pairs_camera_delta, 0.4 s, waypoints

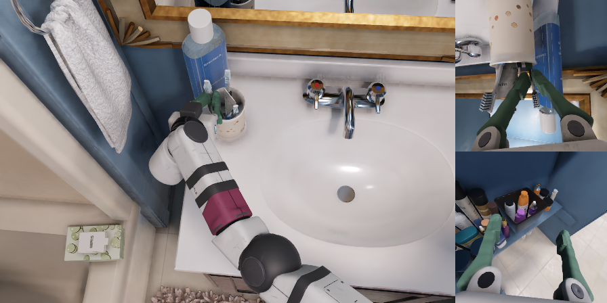R 1049 121 696, 73 -34 60, 58 77 -27, 100. L -35 -109 932, 28 -60 75, -96 -11 27, 4. Camera 971, -5 -37 -93

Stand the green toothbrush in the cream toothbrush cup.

R: position x=+0 y=+0 z=+0 | L: position x=+0 y=+1 z=+4 rotation rx=-0.1 ry=-0.1 rz=+0.0 grip=-4
